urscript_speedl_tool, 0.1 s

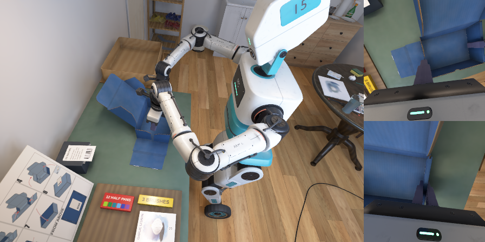R -30 802 821, 0 100 0, 11 0 99, 9. L -53 704 576, -12 99 11, 24 -8 97, 0. Base. Camera 826, 8 74 66, 99 -11 0

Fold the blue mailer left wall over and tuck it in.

speedl(in_tool([0.000, 0.000, 0.000, 0.00, 0.00, 0.00]), a=5) # right
rq_move(255) # right
speedl(in_tool([0.013, -0.214, 0.014, 0.21, -0.34, -0.34]), a=5) # left
rq_move(255) # left
set_base([0.000, 0.000, 0.00])
